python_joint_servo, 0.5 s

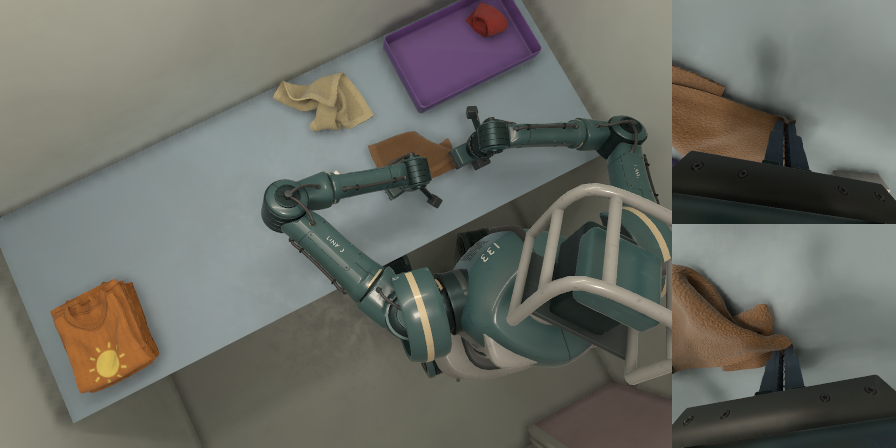R joints 58 29 -77 114 62 -94 69, 370 -59 817, 4 6 -100, 19 -98 -5, 4. L joints 88 37 -111 125 69 -74 -68, 349 120 821, 11 2 -99, -35 94 -2, 4. Torso joints 360. Base. Camera 129 351 2061, 13 -4 -99, -25 -97 0
right.servo_j([1.015, 0.503, -1.336, 1.991, 1.074, -1.649, 1.205])
right.gripper.move(0.004)
left.servo_j([1.543, 0.649, -1.939, 2.181, 1.209, -1.291, -1.180])
left.gripper.move(0.004)
torso.move(0.360)
base.move(0.000, 0.000, 0.000)

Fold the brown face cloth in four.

right.servo_j([1.091, 0.507, -1.338, 2.035, 1.120, -1.690, 1.015])
right.gripper.move(0.000)
left.servo_j([1.629, 0.657, -1.876, 2.234, 1.301, -1.372, -1.171])
left.gripper.move(0.000)
